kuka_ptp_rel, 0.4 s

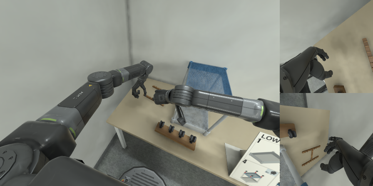R joints 86 24 -95 109 47 -57 -25, 490 24 274, 77 -15 -63, -14 91 -39, 43, tips 15 18 124, 23 75 125, 6 75 125, -10 40 66, -22 39 60. L joints 79 15 -88 41 79 -100 120, 564 189 170, -19 -42 -89, 17 -90 39, 44, tips 15 -17 125, 24 -76 126, 6 -76 125, -10 -40 66, -21 -39 59. Torso joints 346. Base. Head 19 45. Camera 76 28 720, 66 23 -71, 33 -94 0

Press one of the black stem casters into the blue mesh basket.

R: PTP_REL {A1 -12.38, A2 3.11, A3 2.77, A4 -10.76, A5 15.23, A6 10.05, A7 4.79}
R: GRIP(42.7)
L: PTP_REL {A1 0.11, A2 0.16, A3 0.04, A4 0.29, A5 0.04, A6 -0.12, A7 0.11}
L: GRIP(44.1)
SET_torso({t1 -1.1})
